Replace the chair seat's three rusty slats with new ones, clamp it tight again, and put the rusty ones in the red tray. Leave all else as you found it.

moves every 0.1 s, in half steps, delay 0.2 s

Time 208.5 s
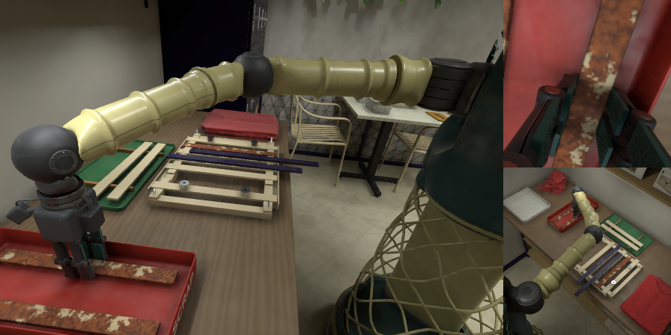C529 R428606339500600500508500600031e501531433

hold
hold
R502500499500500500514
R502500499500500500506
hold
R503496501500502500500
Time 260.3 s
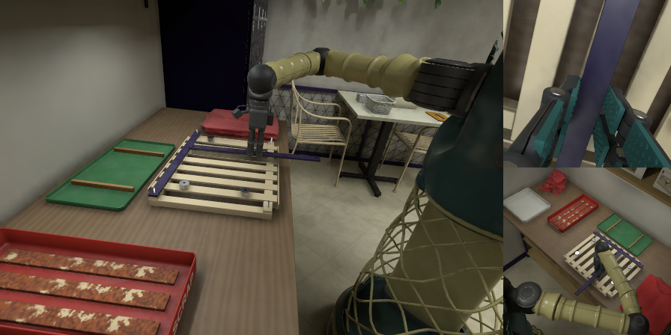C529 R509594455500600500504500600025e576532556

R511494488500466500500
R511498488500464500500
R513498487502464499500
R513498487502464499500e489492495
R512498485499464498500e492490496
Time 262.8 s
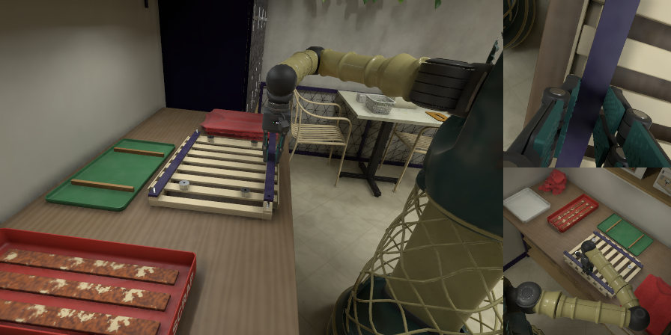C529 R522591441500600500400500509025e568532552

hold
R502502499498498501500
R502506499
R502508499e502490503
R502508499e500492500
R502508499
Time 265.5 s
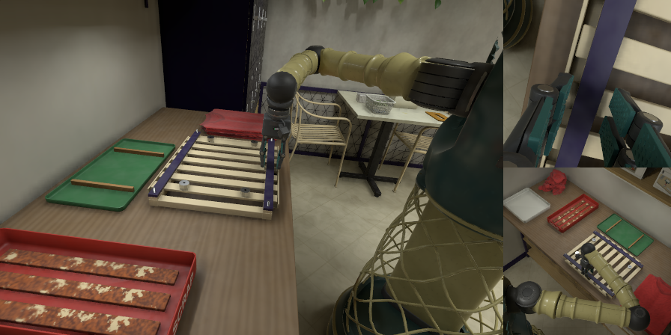C529 R522594440499600500400499508039e568531552

R468486435502486499500
R459494419502482499500
R458500413500482500500
R458500413500482500500
R458498413500480500500
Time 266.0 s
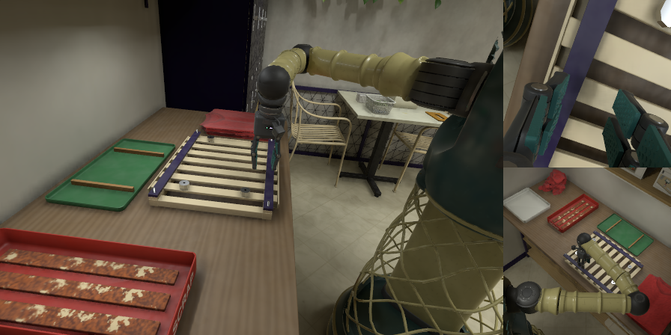C529 R514591425500600500400500497046e553530542

R462500419500482500500
R468502432498486501500
R477506448499488503500
R484510465499492503500
R492508481
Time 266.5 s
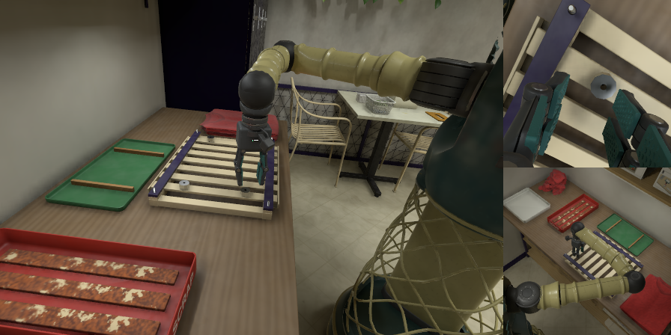C529 R503592403500600501402500481046e530527520

hold
hold
hold
R502514499500500500493
R501526502
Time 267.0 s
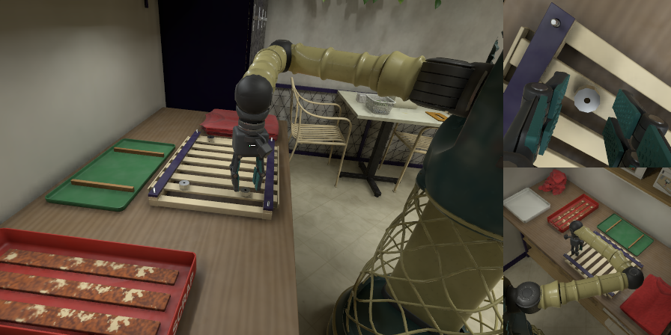C529 R502593401500600500402500479046e529527518

R501528502
R500520500
R502510499
hold
hold
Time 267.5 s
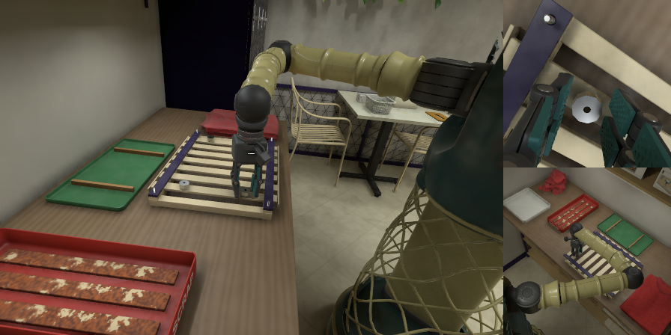C529 R502599401500600500402500479039e528527518

R502500499500500500478
hold
hold
R500498500
hold
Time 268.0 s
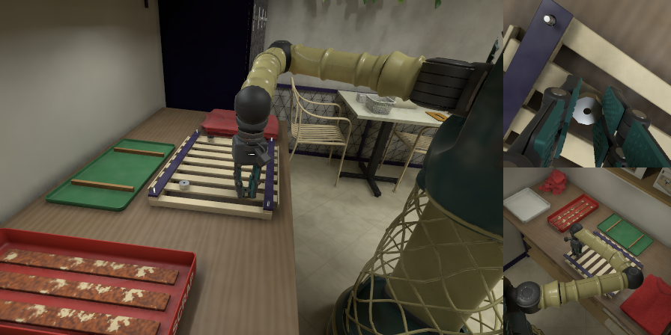C529 R502599401500600500402500479023e528527518

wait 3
R502490499
R504480499
R516478499
R529480497500498500500
R543480492
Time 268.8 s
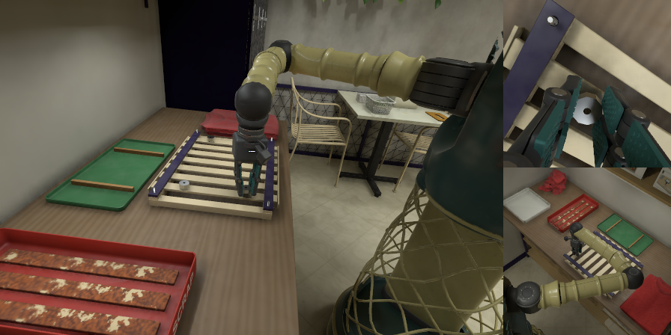C529 R504596401500600500402500480023e529527519

R552482491
R550484485
R541484479e487502487
R525488473e481502479
R513492472e480500475
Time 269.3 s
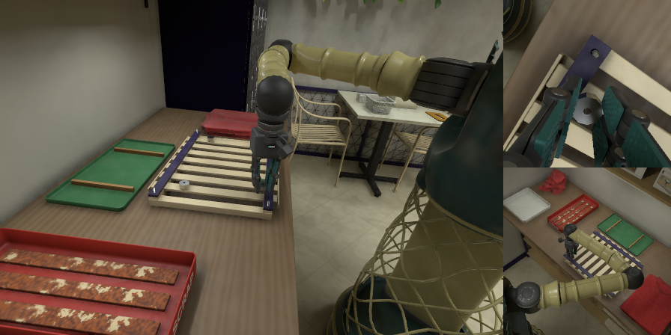C529 R515591398499600500402499479023e528527518

R503494476
R500496483
R500498490
R501498494
hold
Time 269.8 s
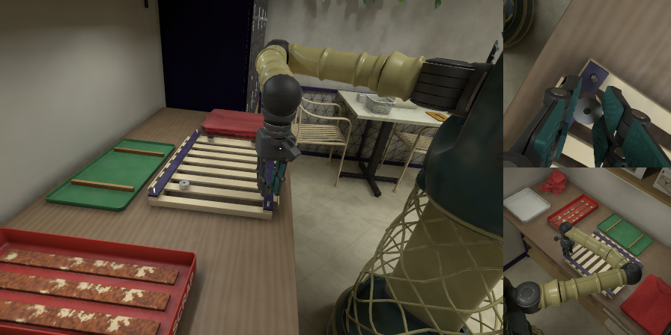C529 R517590393500600500402500479023e525526513

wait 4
R500500500
hold
hold
hold
R504502488
R506506477
R505508475
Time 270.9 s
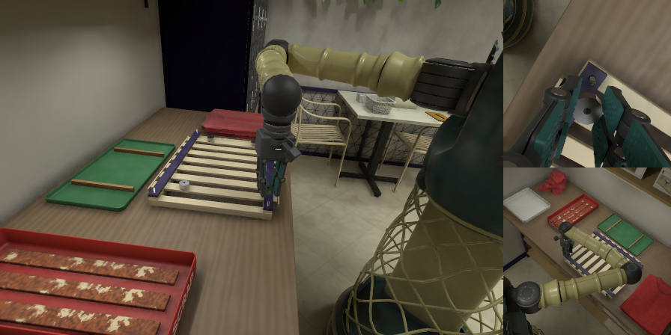C529 R517590393500600500402500479023e525526513

R505508482
R503508491
R502510496
R502512499
R500510500
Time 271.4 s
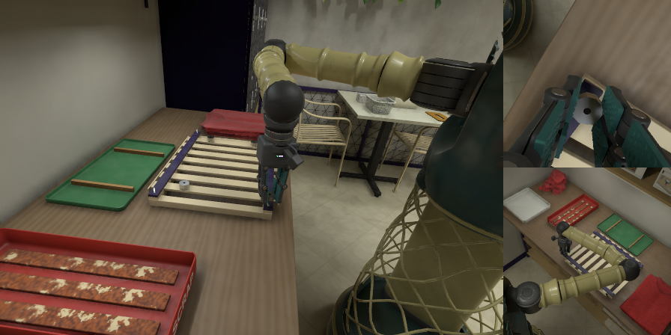C529 R518592388500600500402500479023e522526508

R501506502
hold
R502500499
hold
hold
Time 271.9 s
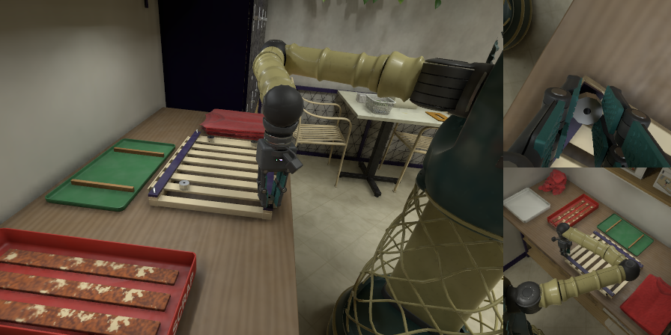C529 R518594388500600500402500479023e522527508

R502504499
R502510499500506500506
R502508499500542500500
R502502499500580500500
R502502499500598500500
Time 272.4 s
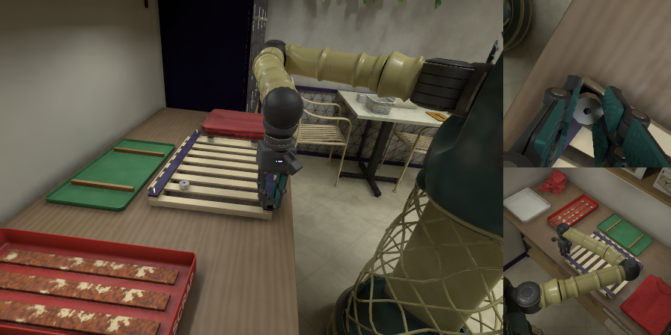C529 R517596388500600500401500484024e521527508

R502502499500602500500e498506501
R502502499500602500500
R502502499500602500500
R502502499500602500500
R502502499500602500500
